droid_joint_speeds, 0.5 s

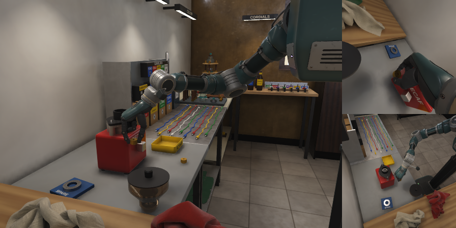R joints 43 33 -58 98 37 -62 25, 567 -27 877, 1 0 -100, 86 50 1, 9, tips 15 30 124, 15 63 126, 7 45 62, -10 42 56, -22 41 51. Torso joints 753. Base. Camera 183 679 1167, 32 -92 -25, -95 -33 -1

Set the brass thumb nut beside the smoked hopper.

[-0.36, -0.11, -0.12, -0.13, -0.53, 0.25, 0.33, 1.00, 0.000, 0.000, 0.000, 0.000, 0.000, 0.000, 0.000, 0.000, 0.000, 0.000, 0.000, 0.000, 0.000, 0.000, 0.000, 0.000, 0.000, 0.000, 0.000]
